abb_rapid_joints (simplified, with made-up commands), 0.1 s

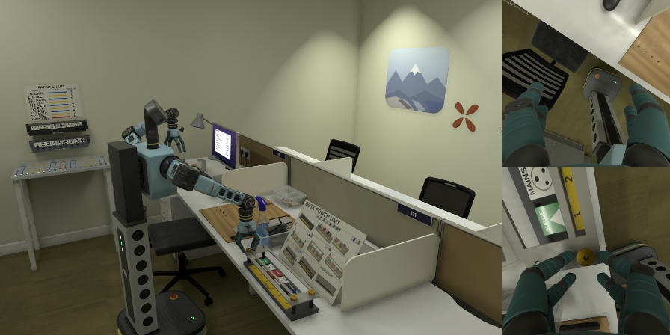R joints 59 117 -90 116 88 -59 -156, 246 -537 838, 0 -4 -100, -92 39 -2, 31, tips 18 -24 131, 19 24 131, -19 24 131, -19 -24 132. L joints 151 83 -114 126 -62 115 -22, 310 322 1126, 0 1 -100, 34 -94 -1, 112, tips 19 66 131, 19 -66 131, -19 -66 131, -19 66 131. Torso joints 675. Base. Camera -634 -1800 1672, 56 78 -28, 81 -59 -2
T_ROB_R: MoveAbsJ [59.3,117.2,-90.3,116.1,87.6,-58.8,-156.5], v10, fine, tool0;
T_ROB_R: g_MoveTo 31.2;
T_ROB_R: Set_thumb [18.3,-23.7,131.3];
T_ROB_R: Set_index [18.6,23.7,130.8];
T_ROB_R: Set_middle [-18.6,23.8,131.3];
T_ROB_R: Set_ring [-18.6,-23.5,131.6];
T_ROB_L: MoveAbsJ [151.1,83.3,-114.4,126.4,-61.9,114.7,-22.2], v10, fine, tool0;
T_ROB_L: g_MoveTo 111.7;
T_ROB_L: Set_thumb [18.6,66.1,131.0];
T_ROB_L: Set_index [18.6,-66.1,131.0];
T_ROB_L: Set_middle [-18.6,-66.1,131.0];
T_ROB_L: Set_ring [-18.6,66.1,131.0];
Set_torso [675.3];
Set_base [0.0,0.0,0.0];

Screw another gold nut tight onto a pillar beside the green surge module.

T_ROB_R: MoveAbsJ [59.2,117.3,-90.3,116.3,87.6,-58.8,-156.9], v10, fine, tool0;
T_ROB_R: g_MoveTo 31.1;
T_ROB_R: Set_thumb [18.2,-24.3,131.2];
T_ROB_R: Set_index [18.6,23.9,130.9];
T_ROB_R: Set_middle [-18.6,23.5,131.3];
T_ROB_R: Set_ring [-18.6,-23.5,130.7];
Set_base [0.1,-0.1,0.0];
